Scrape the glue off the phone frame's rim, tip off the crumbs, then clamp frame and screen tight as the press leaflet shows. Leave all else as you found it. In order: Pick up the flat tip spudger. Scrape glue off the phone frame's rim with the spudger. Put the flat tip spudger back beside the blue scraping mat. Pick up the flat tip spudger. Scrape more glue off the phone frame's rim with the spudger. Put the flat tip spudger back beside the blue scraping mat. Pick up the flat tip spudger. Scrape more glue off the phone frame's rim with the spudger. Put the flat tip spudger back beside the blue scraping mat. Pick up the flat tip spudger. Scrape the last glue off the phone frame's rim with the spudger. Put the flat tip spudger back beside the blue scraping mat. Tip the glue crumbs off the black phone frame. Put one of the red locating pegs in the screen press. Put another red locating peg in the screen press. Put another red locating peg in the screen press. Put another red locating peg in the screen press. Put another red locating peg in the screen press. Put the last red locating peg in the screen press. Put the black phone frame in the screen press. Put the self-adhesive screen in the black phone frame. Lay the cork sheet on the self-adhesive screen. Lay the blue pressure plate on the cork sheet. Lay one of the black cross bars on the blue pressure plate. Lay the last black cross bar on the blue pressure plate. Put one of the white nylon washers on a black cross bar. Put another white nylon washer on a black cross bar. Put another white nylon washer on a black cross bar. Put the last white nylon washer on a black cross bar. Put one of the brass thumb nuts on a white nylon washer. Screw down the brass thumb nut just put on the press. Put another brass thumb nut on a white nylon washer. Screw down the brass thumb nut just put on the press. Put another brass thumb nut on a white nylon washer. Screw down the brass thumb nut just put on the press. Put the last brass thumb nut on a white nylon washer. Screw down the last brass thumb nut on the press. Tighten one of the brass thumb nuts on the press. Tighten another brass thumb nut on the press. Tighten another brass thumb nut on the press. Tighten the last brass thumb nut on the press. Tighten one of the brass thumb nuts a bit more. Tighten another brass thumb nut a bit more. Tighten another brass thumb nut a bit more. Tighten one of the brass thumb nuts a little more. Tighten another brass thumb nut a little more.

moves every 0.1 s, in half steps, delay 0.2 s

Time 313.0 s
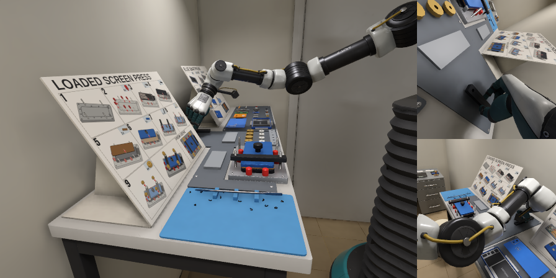C518 R484554454459591510476500403006t515532624i516561626m507545563r490542557l478541551e586514465

R552452417t502516495i502484494
R567468422t502518494i503483494
R578480425499500501500
R585488427
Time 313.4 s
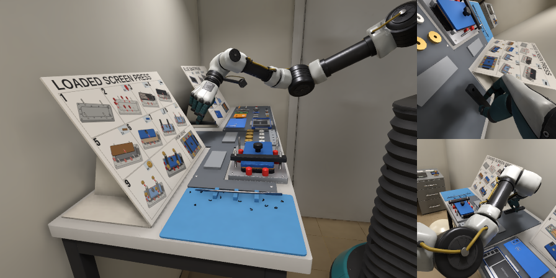C518 R491543438459591511476501403007t515531624i515561625m507545563r490543556l478542551e590517469

R585488427
R581490426
R580492421
R576494420499498499500
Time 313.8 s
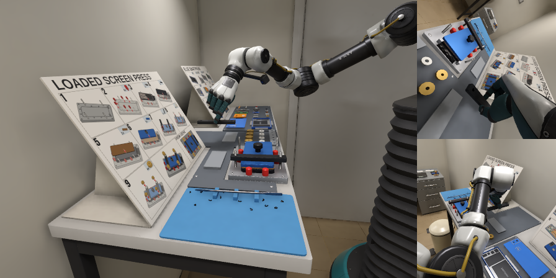C518 R507541423458590511475500403006t515531624i516561625m507545563r490543556l478542550e598519477

R573496420
R568496424500498500500
R564498431
R549506447
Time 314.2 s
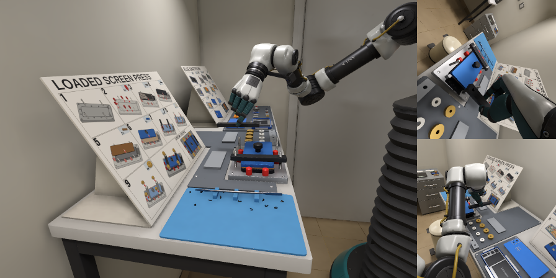C518 R523540406459591510476500403006t515531624i516561625m507545563r490543556l478542550e602529471

R531514463
R518512481
R510506491
R504500496501498499500
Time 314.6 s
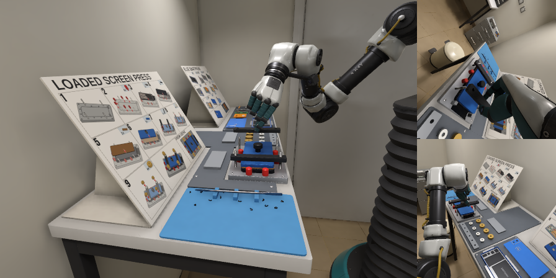C518 R533542395458590510477500403006t515531624i516561625m507545563r490543556l478542550e607542455

hold
R501496499500500500500
hold
hold
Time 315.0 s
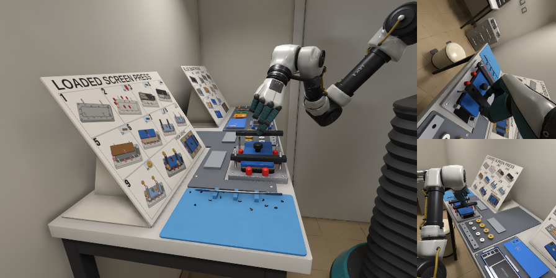C518 R534543394459591510478500403006t515531624i516561625m507545563r490543556l478542550e607544452

hold
hold
hold
R503496500499498501500
R501496501494496503500
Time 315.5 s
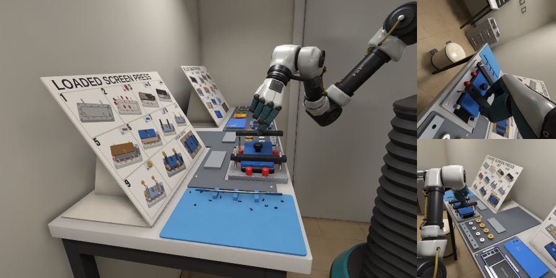C518 R534543394459591510477500403006t515531624i516561625m507545563r490543556l478542550e608544452

R500498500
R501502499
R503506497
R503508497
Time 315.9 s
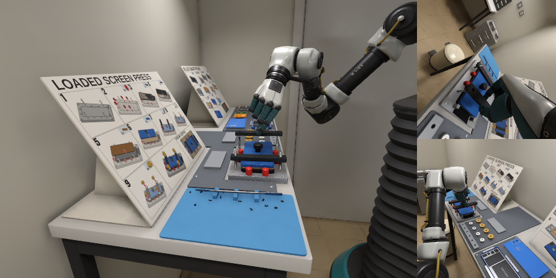C518 R533543394458590507479497402006t515531624i516561625m507545563r490543556l478542550e608542456

R503506500
R503506500
R503506500499500501500
R503508497
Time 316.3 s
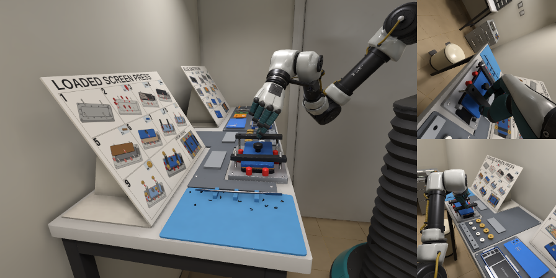C518 R533546394458590507479497402006t516531624i516561625m507545563r490543556l478542550e609543456

R503508497
R503506497
R503506500
R503506500
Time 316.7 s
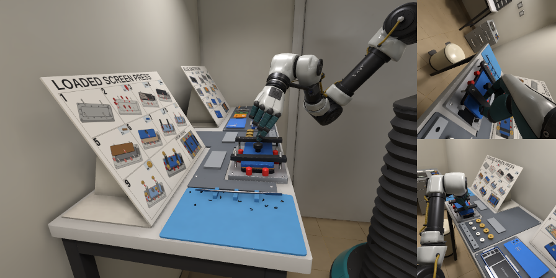C518 R533548394458590506479497402006t515531624i516561625m507545563r490543556l478542550e610544456

R503504500t500509498i501491498
Rt499500500i500499500
Rt500498500i500502500
Rt500496500i500504500
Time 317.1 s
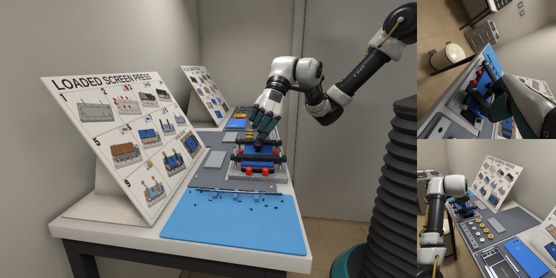C518 R533550394458590506479497402007t515531624i515561626m507545563r490543556l478542550e611545456

Rt501494499i500507499m500500502r500499502l500499501
Rt500495500m500499505r500496504l501497503
Rt500498500m500500506r500499505l500498504
Rm500500506r500499503l501499506
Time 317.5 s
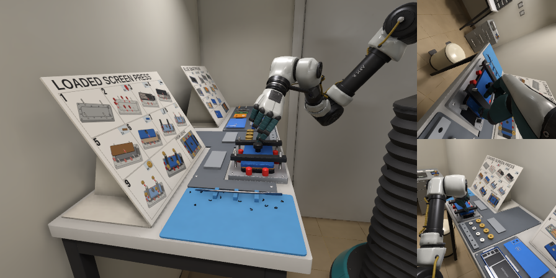C518 R533550394458590506479497402015t515526624i516567625m507545564r490542557l478542551e611545456

Rm499500506r500501505l501499505
Rm500499504
Rm500500502l500500502
Rm500500501r500500502
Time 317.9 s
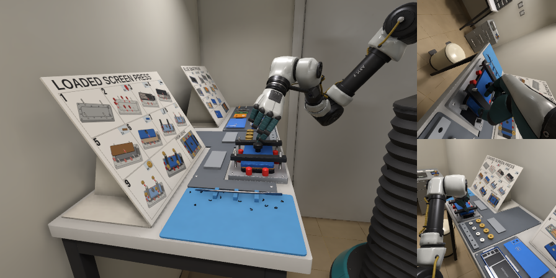C518 R533550394458590506479497402017t515525624i516570625m506544572r490541563l479539558e611545456

Rl500500501
R501494499m500500501r500499501
R501478499500504497500r500499501
R501462501497510494500i500501500
R503462503493520490500t500505499i500497499
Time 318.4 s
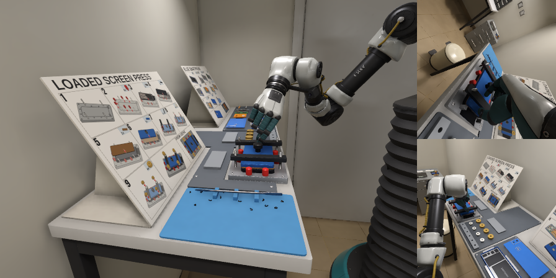C518 R533549394458590506479497402017t515525624i516570625m506544574r490541565l479539559e611545456

R501476504491528487500t500501500i500498500
R500484506491534484500t500504499i500497499r500500499
R501488507491534484500t499498501i499500501r499500500
R501488507489534483500t500503500i500499500r500500499
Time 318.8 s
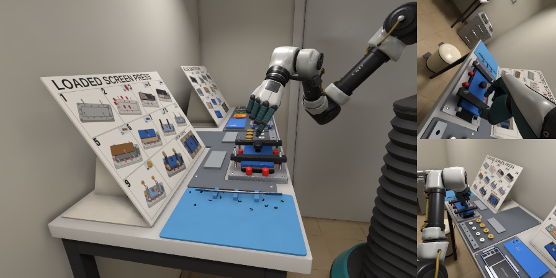C518 R533544395466594508463494407014t515527624i516568625m507544574r490540566l479539559e608543455

R501486507491534484500t500498501i500500501r500500501
R500486508491534484500t500499500
R501488507491534484500t500499500
R501488507491534484500
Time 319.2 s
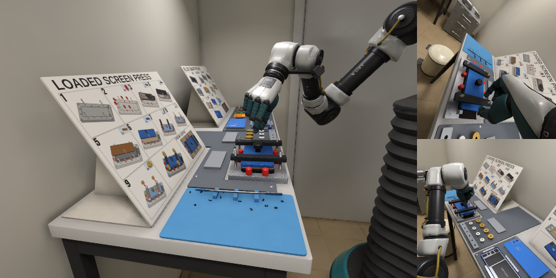C518 R534542397480598507441494420013t515528624i515568625m507544574r490540566l479539559e606543453

R500488506491534484500
R500490506492530486500
R501490504492524488500i500499500
R503492506495518491500
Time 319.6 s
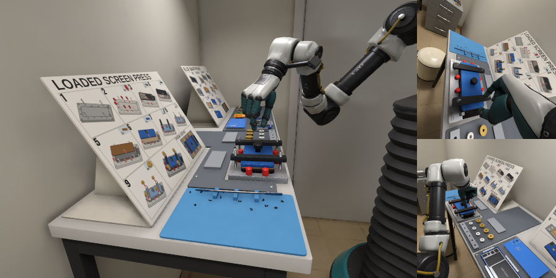C518 R533540398493600503422497437014t515527624i515568626m507544574r490540566l479539559e604542451

R501494504497512494500
R503496500499506496500
hold
hold
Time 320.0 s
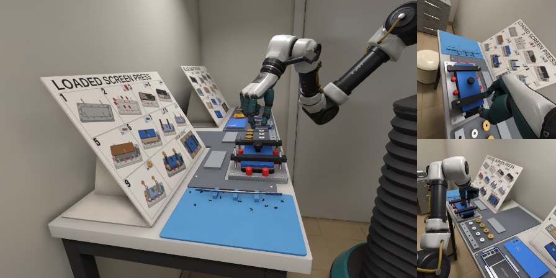C518 R534539399500600500415500447013t515527624i516567626m507544574r490540566l479539559e603541450

hold
B501502498
B502508494
B505516487
B508525480
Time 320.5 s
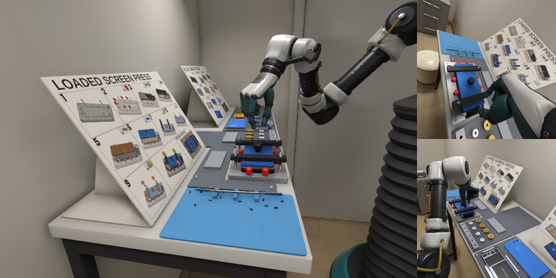C518 R534539399500600500415500447013t515527624i516567626m507544574r490540566l479539559e603541450

B511534473
B513541467
B516547461
R500496500 B518552457
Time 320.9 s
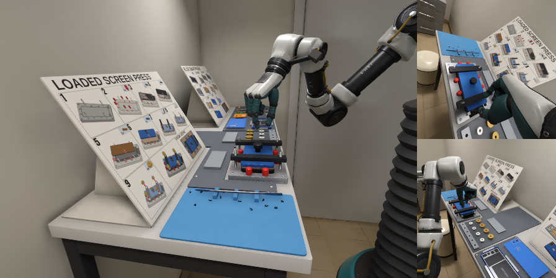C518 R537539398500600500412500452013t515527624i516567626m507544574r490540566l479539559e609542443

B520557453
B521561450
B522563448
B523564447
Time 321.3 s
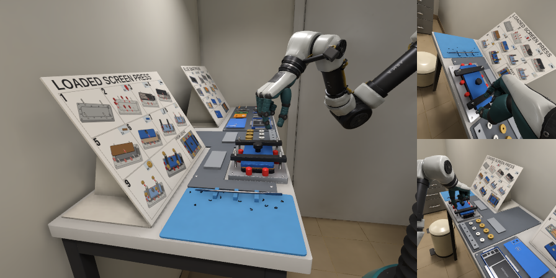C518 R544539393500600500407500464013t515527624i516567626m507544574r490540566l479539559e621541429

B523564447
B522563448
B521561450
B521558452
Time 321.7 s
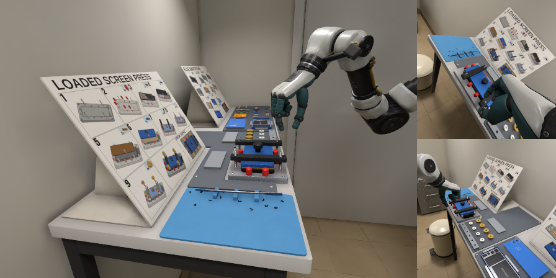C518 R551539386500600500402500480013t515527624i516567626m507544574r490540566l479539559e633541410

B519553455
B517549459
B514543465
B511535471
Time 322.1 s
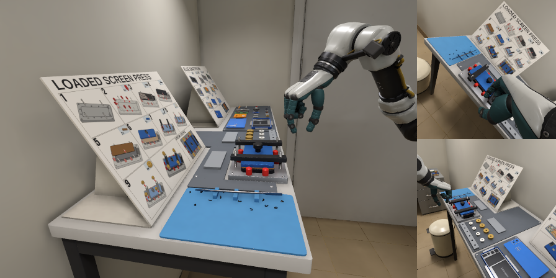C518 R557539379500600500400500494013t515527624i516567626m507544574r490540566l479539559e642541391

B509528477
B506520484
B503511491
hold
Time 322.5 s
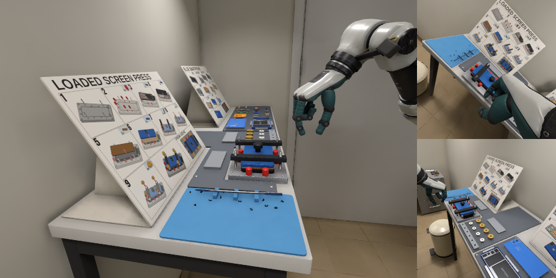C518 R560539374500600500400500504013t515527624i516567626m507544574r490540566l479539559e646541379

hold
hold
hold
hold
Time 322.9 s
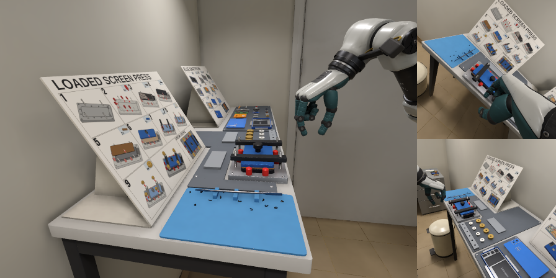C518 R560539374500600500400500505013t515527624i516567626m507544574r490540566l479539559e647541376

hold
hold
hold
R494488514500504500500
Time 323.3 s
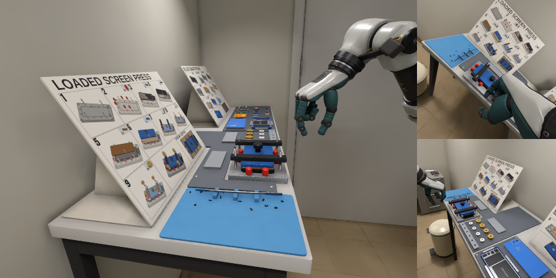C518 R560539374500600500400500506013t515527624i516567626m507544574r490540566l479539559e646541376

R483480532500510500500
R475486550501520501500
R471500560501530501500
R470506562501534501500
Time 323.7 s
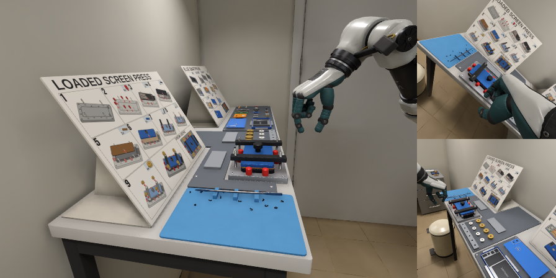C518 R559538377500600500400500509013t515527624i516567626m507544574r490540566l479539559e644539377

R469506564501536501500
R469506564501536501500
R469506564501536501500
R469506564501536501500
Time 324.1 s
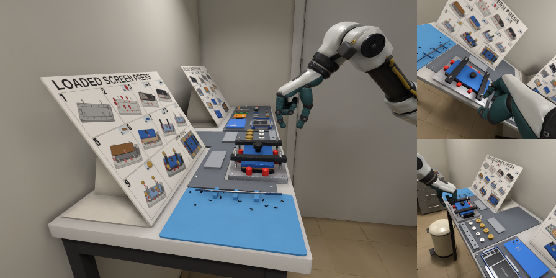C518 R552539391500600500405500531013t515527624i516567626m507544574r490540566l479539559e640537377

R469508564501536501500
R469520561503534503500
R472532558503530503500
R481540539501518501500
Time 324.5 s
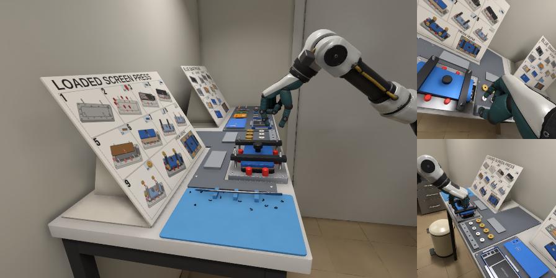C518 R545541405499600500416500555013t515527624i516567626m507544574r490540566l479539559e632534374

R491538522
R497528508
R500512503
hold
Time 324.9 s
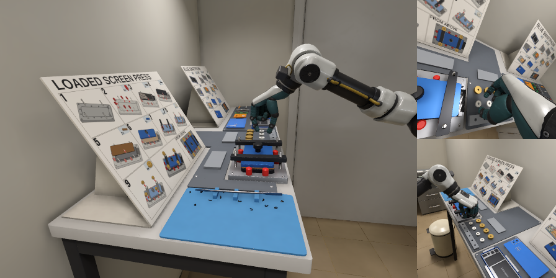C518 R540549414499600500425499566013t515527624i516567626m507544574r490540566l479539559e629533373

hold
R502496496
hold
hold
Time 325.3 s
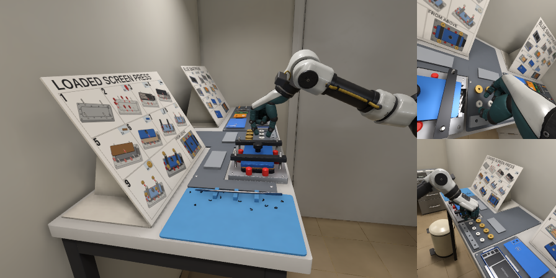C518 R540551414498600501425498566013t515527624i516567626m507544574r490540566l479539559e630534372

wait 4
R500512500
R500528500501500499500
R501530499
R501518499
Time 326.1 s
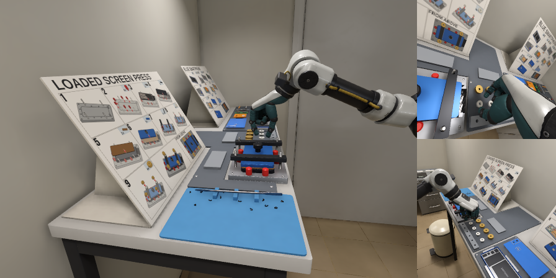C518 R540552414498600501425498566013t515527624i516567626m507544574r490540566l479539559e630534372

hold
R503500497
hold
Rt500505500i500494500
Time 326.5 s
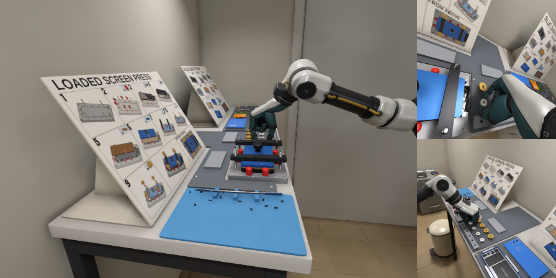C518 R540557415499600501425499566013t515527624i516567626m507544574r490540566l479539559e630535371

R501496499
Ri500494500
Rt500504500i500495500
R501496499t500504500
